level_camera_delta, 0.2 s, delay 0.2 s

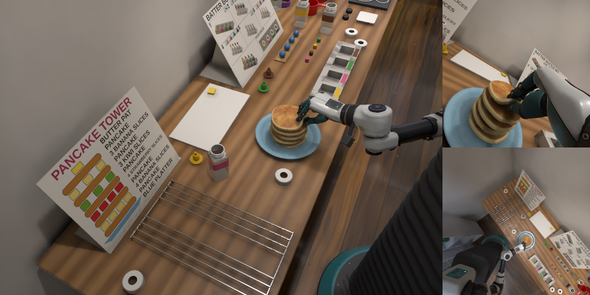R 214 788 750, -45 82 35, -65 -57 50, 0, tips 15 36 126, 24 51 126, 6 51 127, -10 40 64, -22 39 58. Base. Camera 1760, -3 77 63, 100 4 0

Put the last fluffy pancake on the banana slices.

R500500500500500500513t500494499i500512501m500513499r500500501l500500501 B500500500
